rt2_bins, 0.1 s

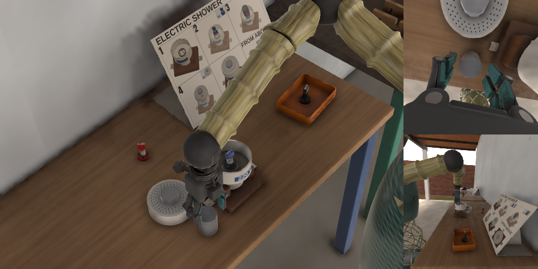R 535 237 86, 1 0 -100, -6 -100 0, 68. Camera -161 826 1388, 51 -43 -75, -69 -72 -5

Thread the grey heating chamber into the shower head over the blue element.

0 128 128 123 128 128 128 101
